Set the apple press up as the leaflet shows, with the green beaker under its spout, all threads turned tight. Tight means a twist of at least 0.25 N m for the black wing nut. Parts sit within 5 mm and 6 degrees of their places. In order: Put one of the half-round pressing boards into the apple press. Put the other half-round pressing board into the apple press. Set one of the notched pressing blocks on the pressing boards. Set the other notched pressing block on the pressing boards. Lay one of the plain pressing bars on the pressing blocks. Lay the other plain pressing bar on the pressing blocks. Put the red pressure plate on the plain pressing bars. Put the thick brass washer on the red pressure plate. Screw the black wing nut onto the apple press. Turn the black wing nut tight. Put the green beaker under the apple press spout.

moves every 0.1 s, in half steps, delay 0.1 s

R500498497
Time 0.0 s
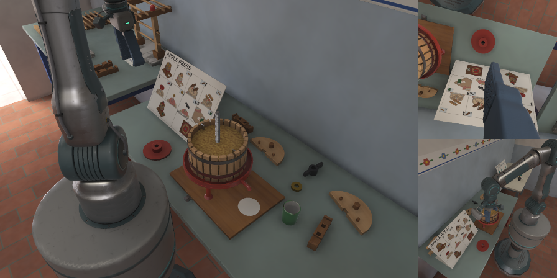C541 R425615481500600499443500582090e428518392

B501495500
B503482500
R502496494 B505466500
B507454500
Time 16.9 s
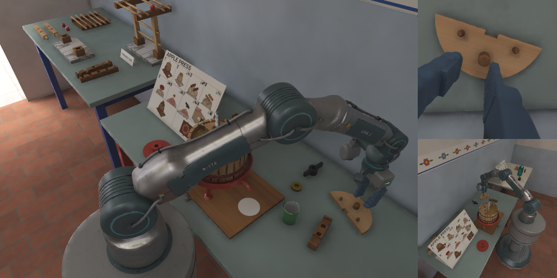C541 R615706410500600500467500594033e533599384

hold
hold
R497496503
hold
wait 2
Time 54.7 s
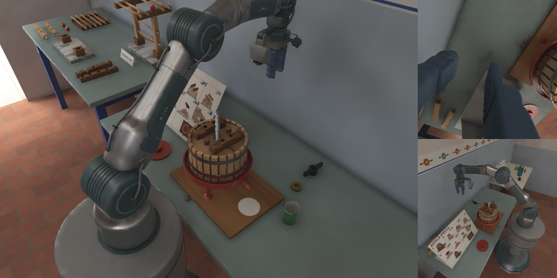C541 R545642498500600500435500424038e484571425

B498563500
B497568500
B497571500
B497574499
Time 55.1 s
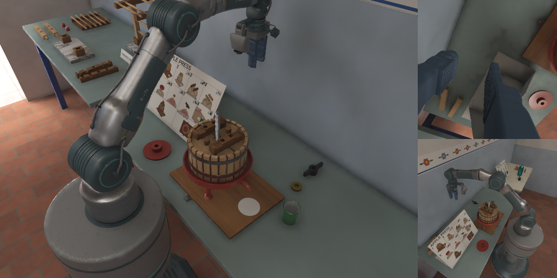C541 R528642522500600500435500424038e465571450

B497576499
B497577499
B497577500
B497576500
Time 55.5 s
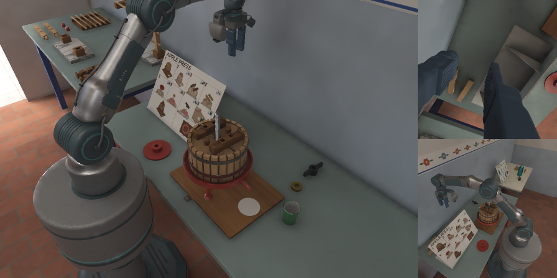C541 R509642546500600500435500424038e446571475

B497573500
B497569499
B498565499
B498561499
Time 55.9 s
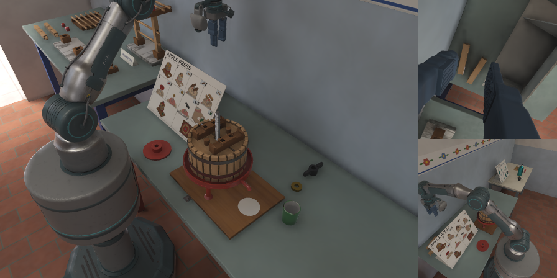C541 R492642569500600500435500424038e429571497

B498555500
B498548500
B498540500
B498532500
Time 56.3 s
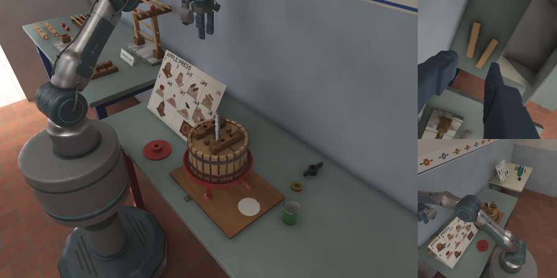C541 R481642583500600500435500424038e419571510

B499524500
B500516500
B500508500
hold
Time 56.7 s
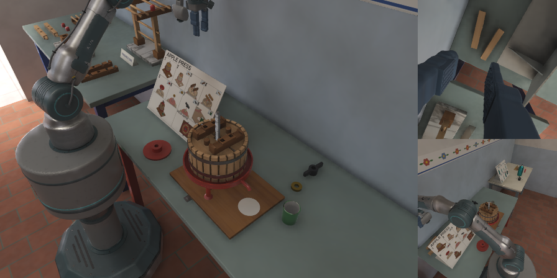C541 R476642590500600500435500424038e413571519

hold
hold
hold
R501514507498500501500
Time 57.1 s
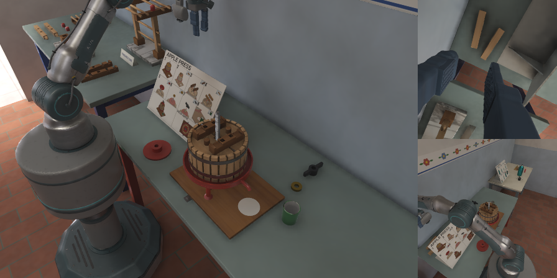C541 R476642590500600500435500424038e413571519

R504532515
R506560526497500505500
R507574530497500505500
R506588526497500505500
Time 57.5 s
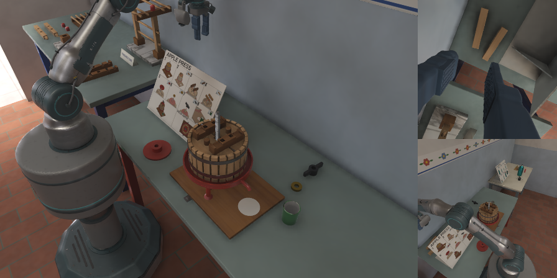C541 R477650594498600498435497424038e415576523

R504592517
R501596507
R498598501
R497600497
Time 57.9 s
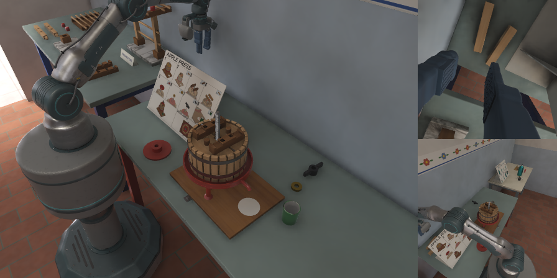C541 R478673598496600497435495424038e420588530

R498598494
R498596494
R498592494
R496586495
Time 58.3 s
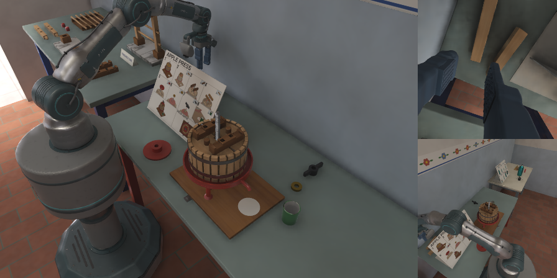C541 R477691598496600497435495424038e421592531

R496578495
R496562495
R498546494
R499524496
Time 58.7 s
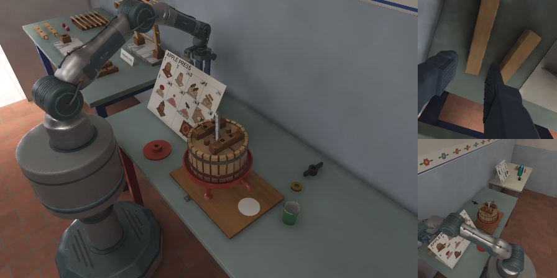C541 R477707597496600497435495424038e424599534

hold
hold
hold
R499496498
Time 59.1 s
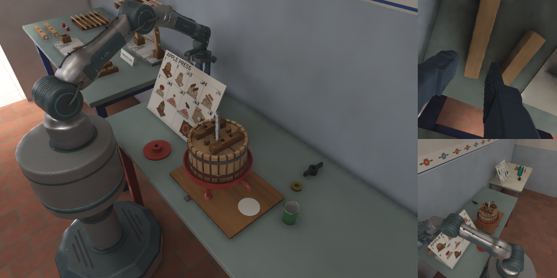C541 R477708597496600497435495424038e424600535

hold
R499494498
hold
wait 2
R500518497501498502500
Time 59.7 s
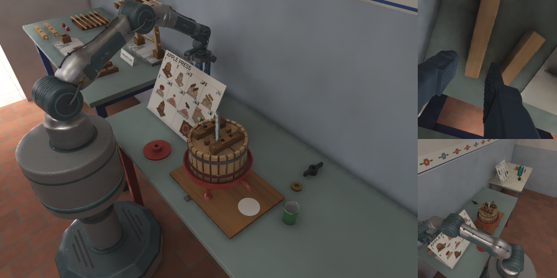C541 R477708597496600497435495424038e424600535

R503538497
R502554496
R502554499
R502540499500500500500
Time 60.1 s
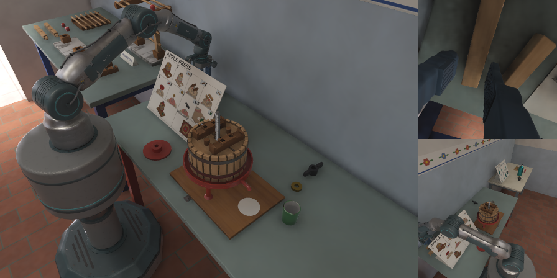C541 R477716597495600497436495424038e425604536

R503524500
R503506500
hold
hold
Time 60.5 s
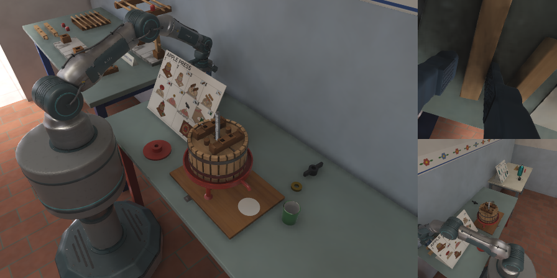C541 R478721598495600497436495424038e426609537

R499496498500500500462
hold
hold
hold
hold
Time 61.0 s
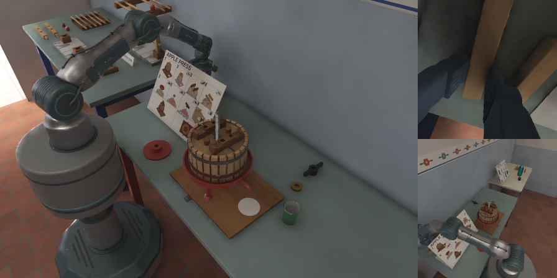C541 R478721598495600497436494424024e426609537

hold
R500476497
R500450497
R500412497
R499388498
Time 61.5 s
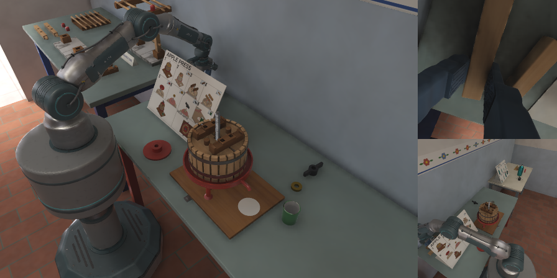C541 R478715598495600497436495424024e425604535

R499370498
R499370498
R500370497
R502370496
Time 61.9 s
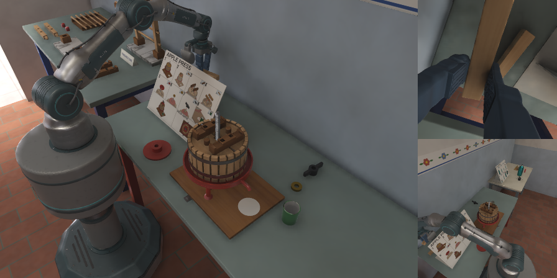C541 R478693598496600497436495424024e422595532

R501370489
R502372480
R504378468
R507386455
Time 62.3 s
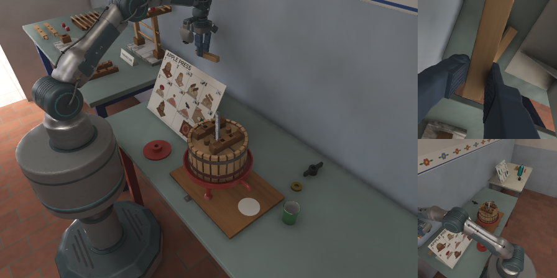C541 R478668596495600497436495424024e419585528

R512414433
R515444412500502500500
R519474391502504499500
R521486378500506497500
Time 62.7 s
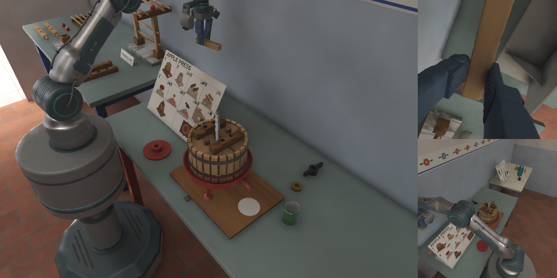C541 R480650584495600497436495424024e417574518

R522492371500506497500
R523494374500506497500
R522494374500506497500
R523494374499506499500
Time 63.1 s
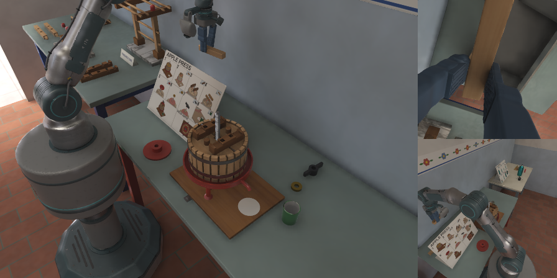C541 R485649560497600499432497426024e414562503

R522492373499506499500
R522494375499506499500
R521492374500506497500
R521494373500506497500
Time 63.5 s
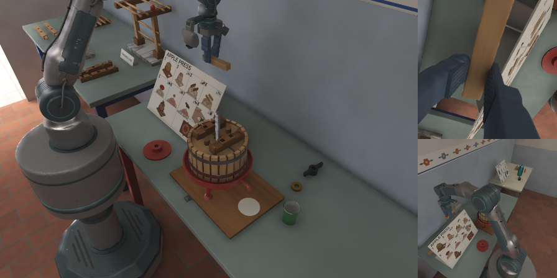C541 R489648535498600500429498429024e412555490

R522494373500506497500
R522496374
R522498375499504499500
R520500376500506497500
